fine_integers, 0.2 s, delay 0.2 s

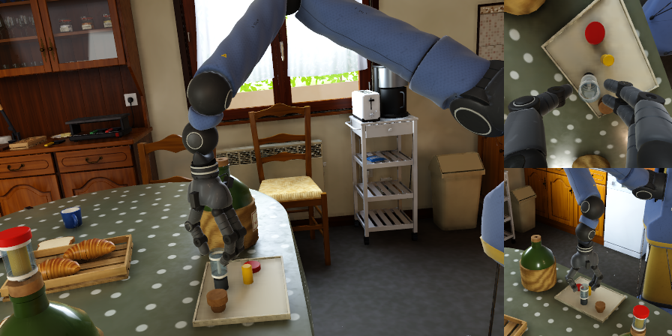R 677 -422 104, -1 -1 -100, -52 86 0, 53, tips 0 -38 176, 15 37 178, -15 38 178. Camera 873 446 518, -32 -91 -25, -93 35 -10
67713,-42216,10356,8392,-30185,49,5308,0,-3847,17628,1517,3659,17779,-1517,3762,17768

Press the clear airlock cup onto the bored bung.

67704,-42225,7666,8404,-30215,49,4095,0,-3216,17630,1517,2995,17776,-1517,3104,17768
